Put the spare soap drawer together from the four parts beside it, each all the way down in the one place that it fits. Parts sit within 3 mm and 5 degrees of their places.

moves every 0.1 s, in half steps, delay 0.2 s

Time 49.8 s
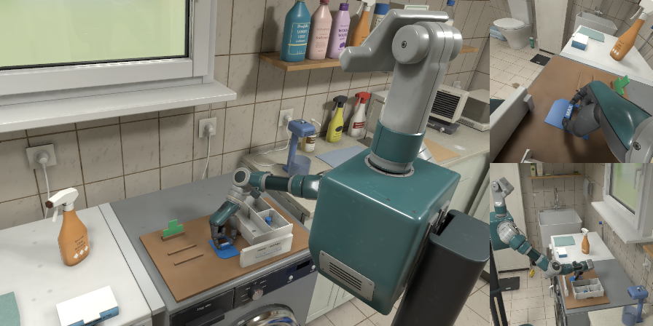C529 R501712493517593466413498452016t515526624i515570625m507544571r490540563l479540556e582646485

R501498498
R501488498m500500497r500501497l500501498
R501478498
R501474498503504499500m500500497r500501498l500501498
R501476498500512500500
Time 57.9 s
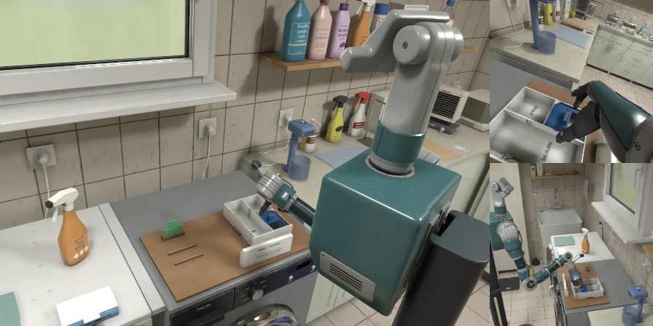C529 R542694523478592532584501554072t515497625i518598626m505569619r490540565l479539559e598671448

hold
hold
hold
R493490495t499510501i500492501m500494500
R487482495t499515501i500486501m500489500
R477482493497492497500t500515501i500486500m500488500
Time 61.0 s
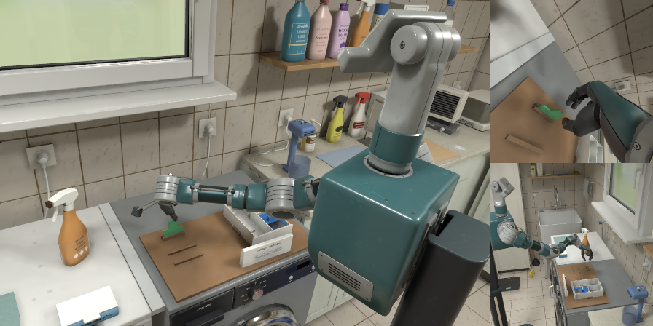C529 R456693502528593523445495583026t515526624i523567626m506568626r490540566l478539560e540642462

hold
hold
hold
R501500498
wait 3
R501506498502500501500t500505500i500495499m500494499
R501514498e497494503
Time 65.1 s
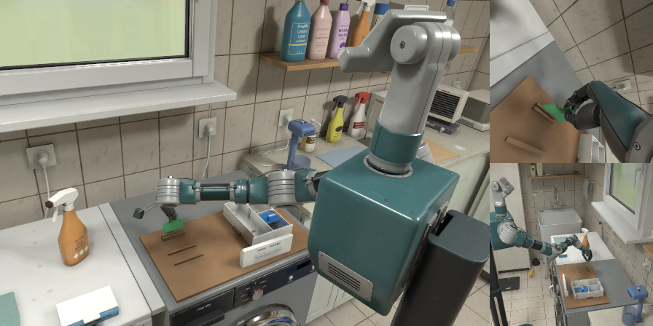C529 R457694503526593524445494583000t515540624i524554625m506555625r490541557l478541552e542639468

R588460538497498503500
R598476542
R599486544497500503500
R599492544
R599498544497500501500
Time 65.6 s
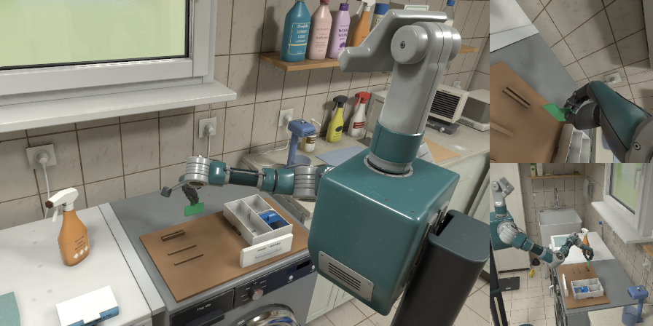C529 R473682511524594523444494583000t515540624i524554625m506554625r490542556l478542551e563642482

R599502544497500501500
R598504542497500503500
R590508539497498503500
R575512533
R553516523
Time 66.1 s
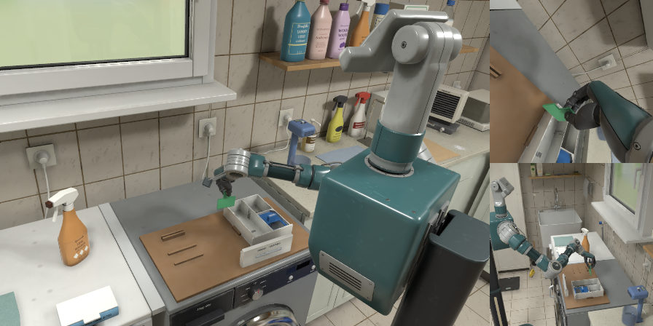C529 R502682524521596520444495583000t515540624i524554625m506554625r490542556l478542551e591642490

R530520511
R514516503
hold
R501500498
hold
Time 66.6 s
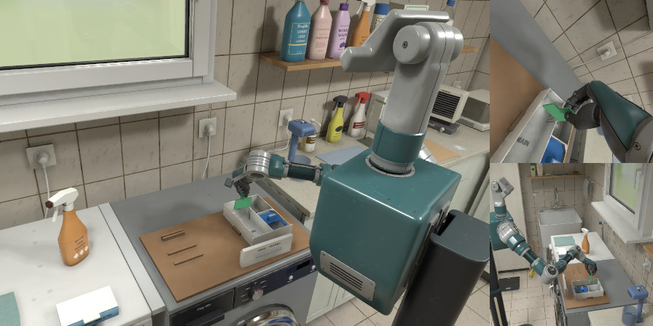C529 R515686530520596519444495582000t515540624i524554625m506554625r490542556l478542551e603641490

hold
R500500496501500503500
R498502495504498506500
R500502496505498504500
R501504496
R500508496
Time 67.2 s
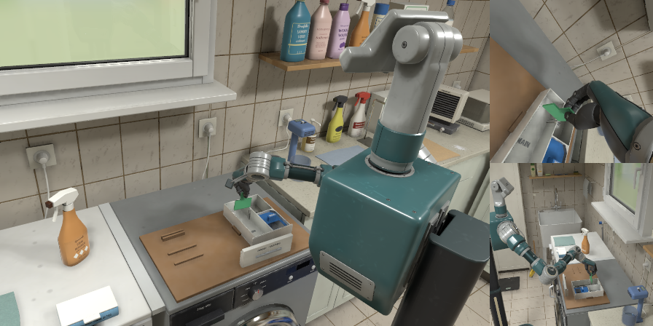C529 R515687530518596521443493582000t515540624i524554625m506554625r490542556l478542551e604641490

R499510497t502510497i498494498r500501499
R503508499
R506504500
R504502500503500499500
R499502497503500497500
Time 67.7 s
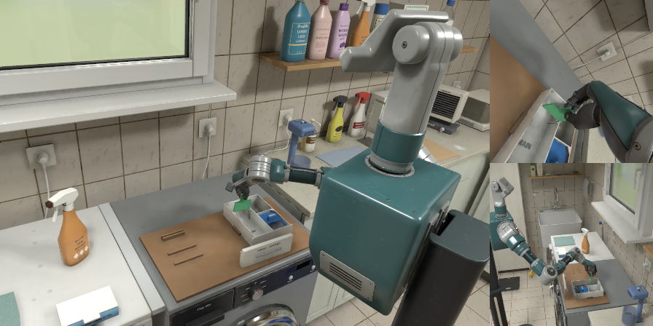C529 R515689530517596522443492582000t515540624i523554625m506554625r490543556l478542551e605642489

R494506493505500493500
R492508493505500491500
R493508491505500491500
R498504495504500495500
hold
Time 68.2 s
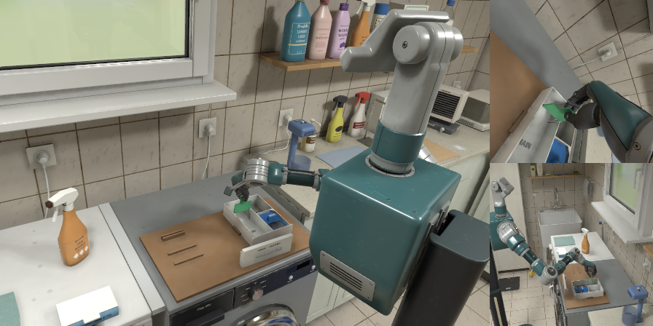C529 R515690530521595524443492582000t515540624i523554625m506554625r490543556l478542551e602643489

hold
hold
R500508496
R500520496
R500530496501498498500e496504499
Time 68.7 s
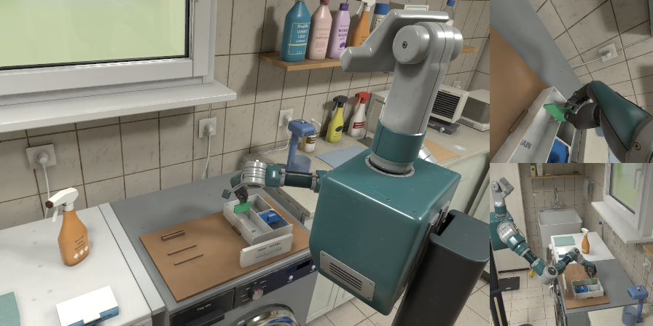C529 R514691530523594526443492581000t515540624i523554625m506554625r490543556l478542551e601643488

R499532497e494504498
R499528497e495506496
R500522496
R500514496
R500510496t501510496m500496498
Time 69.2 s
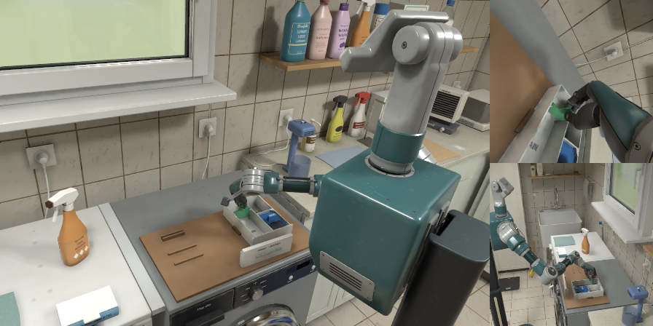C529 R514699530524593526442492581000t515540624i523554625m506554625r490543556l478542551e600645487

hold
R501500498
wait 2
Rt500508498i499496498m500497499
Rt500503499i500499499m500499499
R501496498t500499500i500501500m500501500
R501494498t500499500i500501500m500501500
R499486497t500498500i500502500m500502500
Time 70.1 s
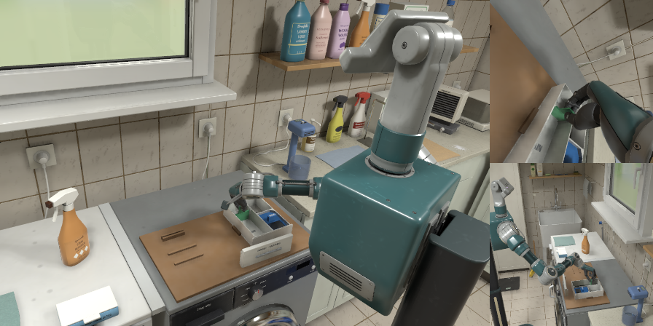C529 R514701530524593526442492581000t515539624i523554625m507554625r490543556l478542551e600646487

R500476496t500498500i500502500m500503500
R500464494t500494500i500506500m500506500r500499501l500499501
R504458491t500489500i500511500m500511500r500499502
R510460480495500507500t500487500i500513500m500513500r500498506l501498505
R517466468488502515500r500499504l501499503
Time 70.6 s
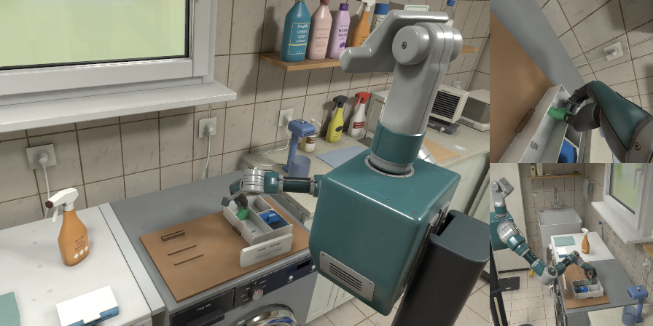C529 R514697529524593526442492581008t515535624i523558625m507559625r490543556l478542551e601645488

R530472449483502521500l501499506
R538476435480502529500t500498500r500500502
R545484423477502532500l500499504e590478489
R547492415474502535500i501501500r500500502e596470485
R549498412474502535500r500500502e600466478
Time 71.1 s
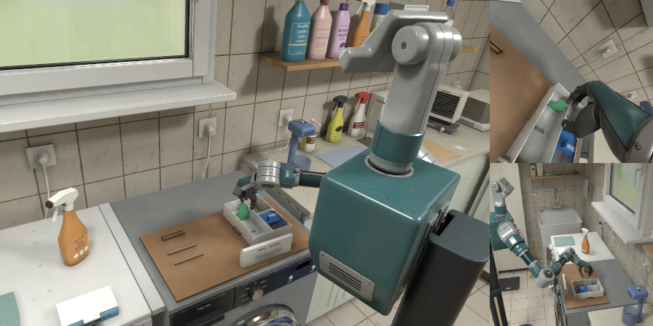C529 R520688519509598515444492582034t515523624i523571625m507572625r490541561l479539558e614642487

R548504413476504536500r500500502e595460476
R543508420476502534500r500500502
R539510427480502531500r500500502
R529512441483500523500
R522514455487500517500
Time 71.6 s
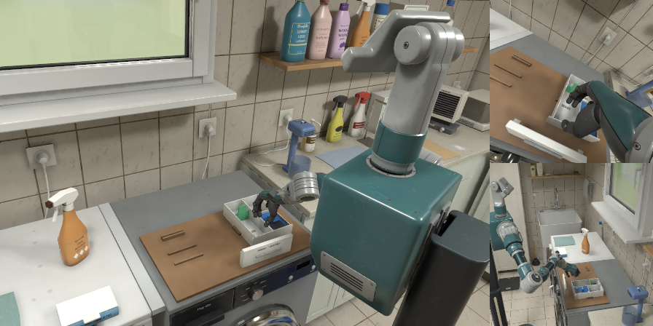C529 R530688498480598495448493585035t515522624i524572625m507572625r490541564l478539560e639632481

R513518473495500509500
R509518482
R504512491
hold
R499500497500500500500
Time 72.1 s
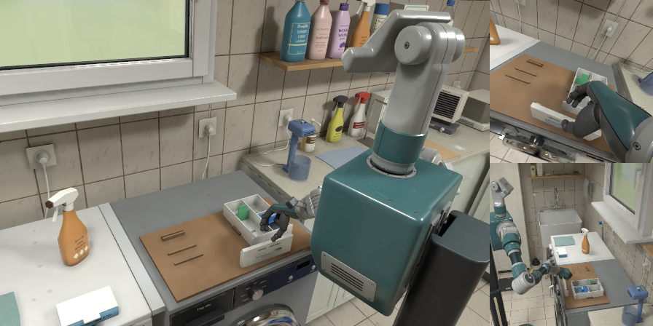C529 R536692485464592485450495586035t515522624i524572625m507572625r490541566l478539560e647629477

hold
R501500498t500502500i500498500m500498500
R501508498t500504500i500495500m500495500
R500516500t500504500
R499528497t500501500i499500500m499500500
R499534497t501505499i499498499m500498499r500500499l501500499
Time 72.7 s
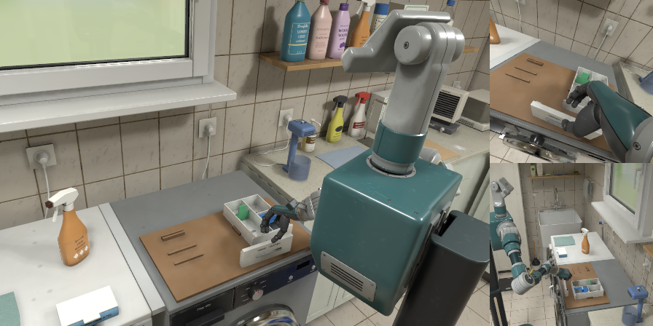C529 R536692485464592484450495586033t515523624i524571625m507571625r490541566l478539560e647630476

R501532498t500501500i500498500m500499500r500499500l501500500
R501522498t500501500i500499500
Rt500505499i500498500m500498500r500500498l500501499
Rt500500501i500500501m500500501r500501500l500501500
Rt500502500i500499500m500499500
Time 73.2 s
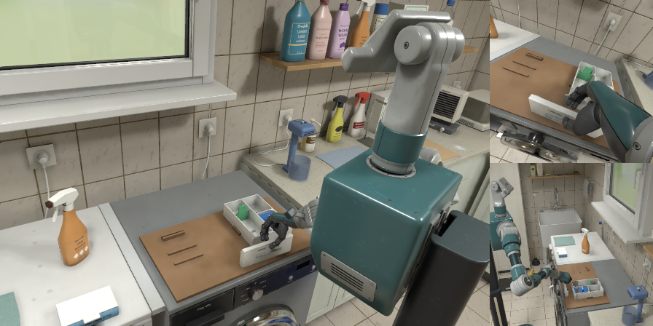C529 R536700486464592484450495586024t515528624i524567625m506567625r490540566l479539559e647634473

Rt500497501i500501500m500501500r500500501l500500501
R501500498t500502500i500497500m500497500
Rt500504500i500496500m500495500
Ri500495500
Rt500504500i500495500m500495500
Rt500504500i500495500m500495500
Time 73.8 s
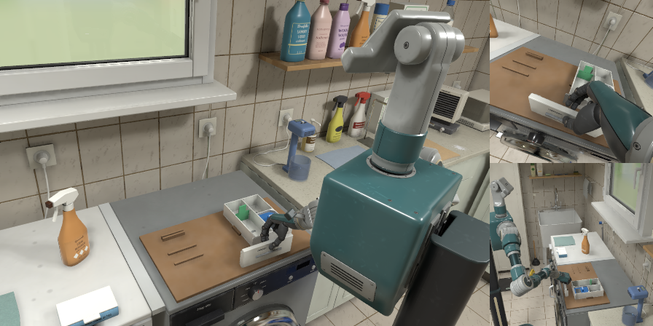C529 R537701486464592484450495586018t515531624i523564625m506563625r490540566l479539560e647634473

Rt500499500i500495500m500495500
Rt500501500i500499500m500499500
Rt501507498i500498499m500498499r500500499l500500499
Rt501510498r500500497l500500497
Ri499497499m500497499l501500497
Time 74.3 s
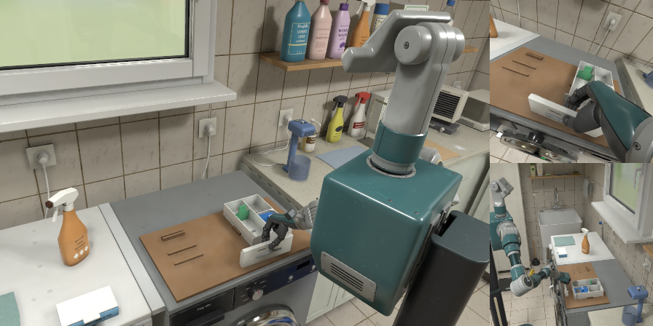C529 R537701486464592485450495586012t515531625i524558626m506558626r490540566l479539560e647634473

Ri499496499m500496498r500500497
Rt500507498r500500497l501501498
Rl500500498
R499498497r500500497l500500498
R499488497
R499472497r500501498l500501498
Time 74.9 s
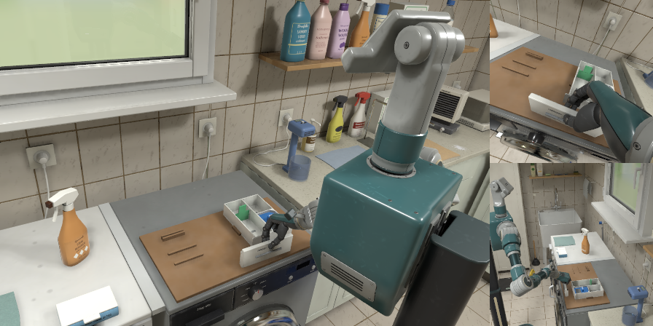C529 R537701486464592485450495586010t515533625i524559626m507558626r490540561l479540556e647634473

R498452499501500498500
R500436504502500494500
R505422521505498491500
R509422538506498490500
R514452553505500491500
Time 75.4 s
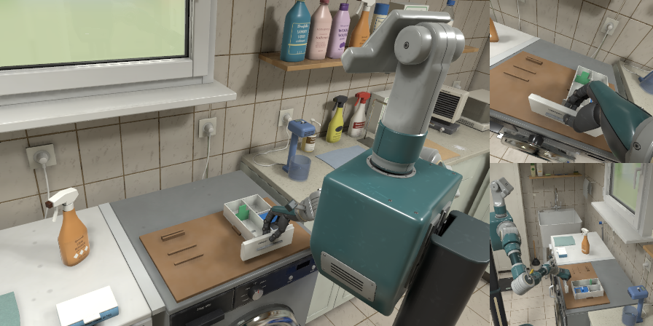C529 R536694486465592485450495586010t515533625i524559626m507558625r490541558l479541553e647629477

R517486556505500493500
R514506542
R507514520
R503512503
R501504498
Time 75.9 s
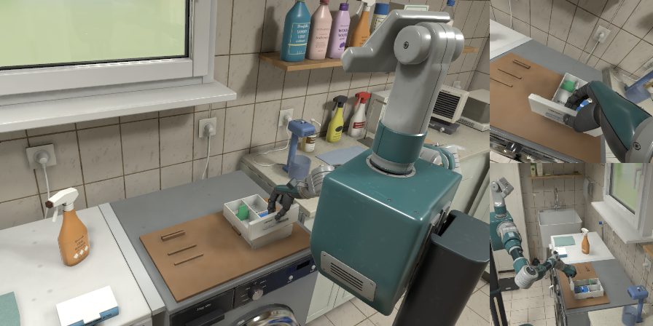C529 R540682499472595489449495586010t515533625i524559626m507558625r490541558l479541553e648617483

hold
hold
R499502497501500498500
R499506497
R498508495499498497500e497498503
R500510496e497498503
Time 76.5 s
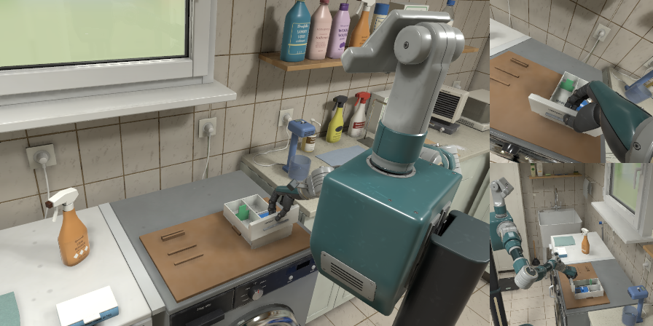C529 R541684500472595489449495586010t515533625i524559626m507558625r490541558l479541553e648618483

R499510497500500500500
R501510498
R498508499
R497506501
R496502505
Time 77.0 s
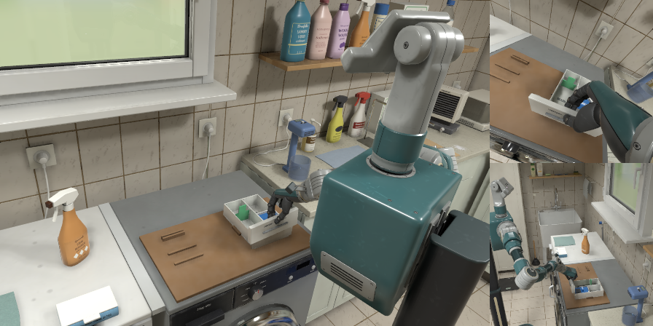C529 R541687500473596488448496585010t515533625i524559626m507558625r490541558l479541553e647619483

R500500506
R505498504
R509496504t502508498r499501500
R509496504500498500500
R506498502500496500500
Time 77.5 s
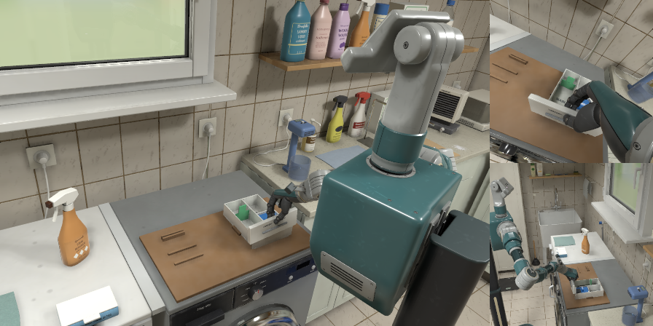C529 R541688502473596488448496585010t515533625i524559626m507558625r490541558l479541553e647620483

R502504501500496500500
R500508500500496500500
R501510498
R503510499499500504500
R505510498498500506500
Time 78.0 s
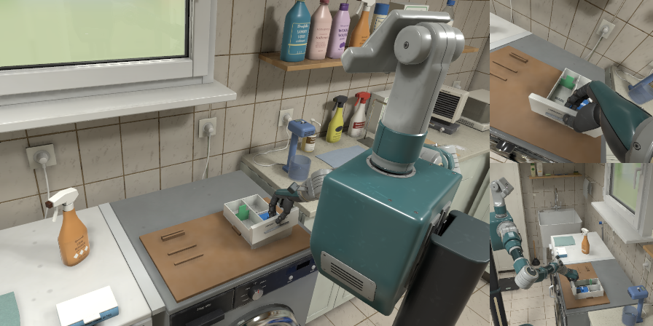C529 R542689503474596487446496584010t516533625i524559626m507558625r490542558l478541553e647617483

R505508498495500507500
hold
R501500498499502502500
hold
hold
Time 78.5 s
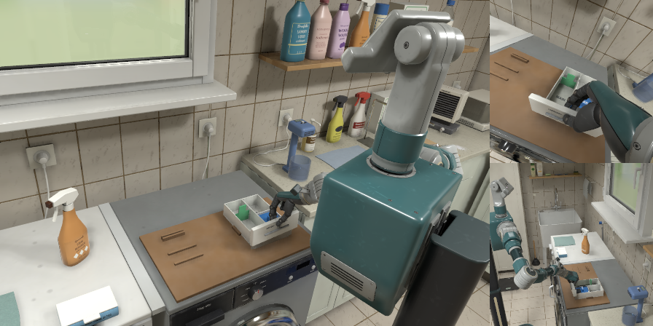C529 R543692503470594484446496584010t516533625i524559626m507558625r490542558l478541553e648617483

R503508499499500504500
R506520502495500509500
R506530500495500509500
R504532500495500507500
R503526499
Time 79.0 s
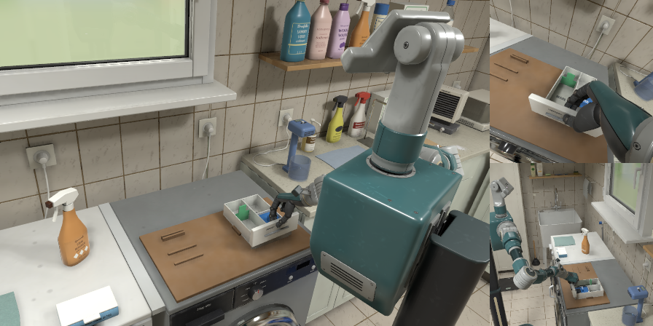C529 R543693503468593484446496584010t516533625i524559626m507558625r490542558l478541553e649618482

R501518498
R501512496
R500508496
R499504497
hold
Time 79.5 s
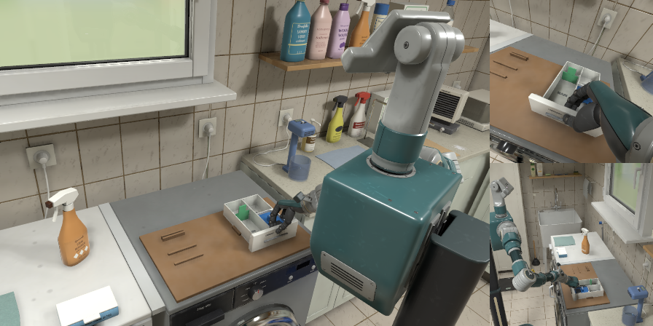C529 R544700504464591481446496584010t516533625i524559626m507558625r490542558l478541553e649622480

hold
Rt500504499i500499500m500498500
R501498498t500499500i500499500m500499500
Ri500501500m500501500
R499496497t500499500i500502500m500502500
R500486496t500498500i500503500m500503500
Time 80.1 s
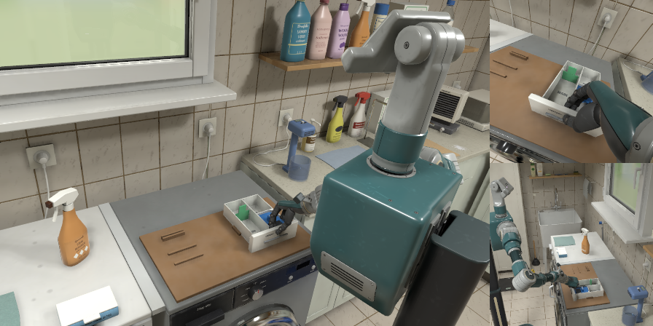C529 R544701504464591481446496584012t516532625i524559626m507559626r490542558l478541553e648622480

R500472496t500497500i500503500m500503500
R501452496t500493500i500508500m500508500r500500502l500500502
R506434500t500489500i500513500m500513500l500500503
R521422506t500485500i500516500m499516500l500499503
R536418512502500501500t500483499i500517499m499517499r500500502l500500503
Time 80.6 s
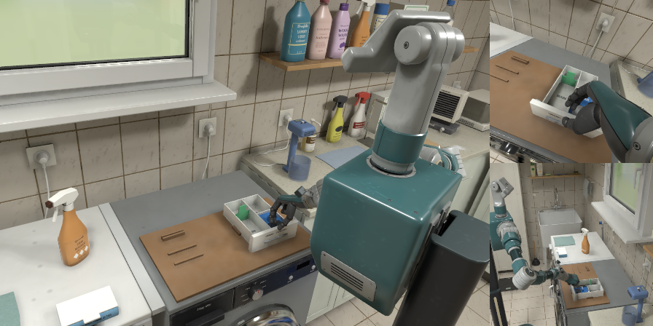C529 R544695503464591481447496584021t515528625i524564626m507564626r490542559l478541553e649618481

R545430511501498503500t500482499i500517499m500517499l500500502e476322536
R548452510t500482500i500517500m500517500r500500502
R543470512t500482500i500517500m500517500r500500502l501500501
R532484506t500485498i500514499m500516500r500500502
R519492501t500492498r500500502
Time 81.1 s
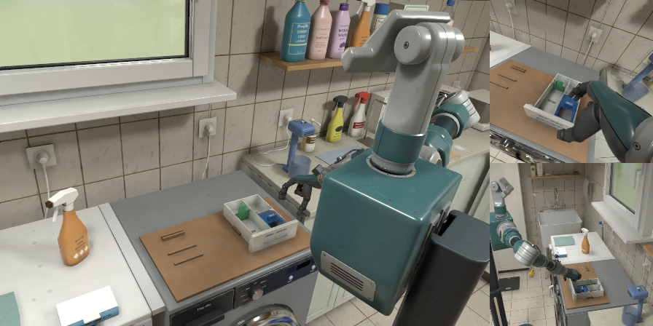C529 R555677507464591481446496584080t515499625i524594626m506594626r490542562l478540557e647581488

Ri500503499l500499501
Rr500499501
Rr500499501
Rl501500501
Rr500499501l501500501
